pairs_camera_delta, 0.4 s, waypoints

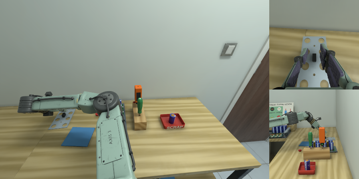R -484 125 715, -11 24 97, 99 -8 13, 34. Base. Camera 553, 0 -85 -52

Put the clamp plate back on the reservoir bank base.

position x=+1 y=+35 z=+19 rotation rx=-0.1 ry=+0.0 rz=+0.0 | base forward=+0 left=+0 turn_left=+0.0
